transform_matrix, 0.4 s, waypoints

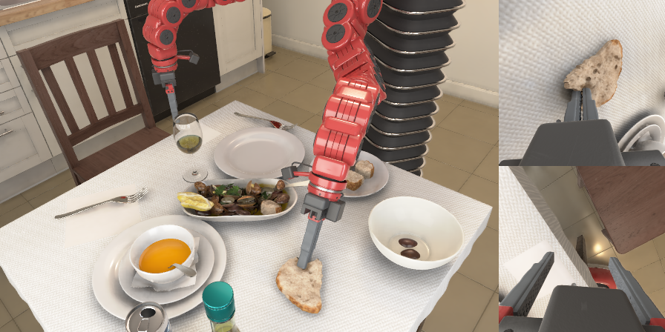R 661 113 50, 0 0 -100, 0 -100 0, 80. L 453 720 18, 36 34 -87, 62 60 50, 2. Camera 621 1200 641, -12 -78 -61, -98 20 -6
right matrix: 1.000 0.001 -0.002 0.661 0.001 -1.000 -0.003 0.113 -0.002 0.003 -1.000 0.050; gripper: 0.080
left matrix: -0.695 0.622 0.361 0.453 0.719 0.603 0.344 0.720 -0.003 0.499 -0.867 0.018; gripper: 0.002

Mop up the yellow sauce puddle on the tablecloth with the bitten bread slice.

right matrix: 1.000 0.001 -0.003 0.661 0.001 -1.000 -0.003 0.113 -0.003 0.003 -1.000 0.050
left matrix: -0.695 0.622 0.360 0.463 0.719 0.602 0.346 0.708 -0.002 0.500 -0.866 0.019; gripper: 0.006
